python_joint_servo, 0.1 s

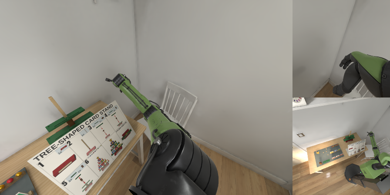R joints 35 44 83 -84 66, 592 -571 230, 33 -15 -93, 23 -95 23, 65, tips 15 7 124, 24 86 125, 7 87 125, -10 40 66. Torso joints 684. Base. Head -60 39. Camera 94 -75 671, 39 -68 -63, -87 -50 0
arm.servo_j([0.607, 0.761, 1.453, -1.464, 1.149])
arm.gripper.move(0.065)
arm.move_thumb(0.015, 0.007, 0.124)
arm.move_index(0.024, 0.086, 0.125)
arm.move_middle(0.007, 0.087, 0.125)
arm.move_ring(-0.010, 0.040, 0.066)
torso.move(0.684)
base.move(0.000, 0.000, 0.000)
head.move(-1.053, 0.677)

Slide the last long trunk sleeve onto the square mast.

arm.servo_j([0.610, 0.759, 1.454, -1.467, 1.147])
arm.move_thumb(0.015, 0.006, 0.124)
arm.move_index(0.024, 0.087, 0.125)
base.move(-0.019, -0.001, 0.094)
head.move(-1.051, 0.677)
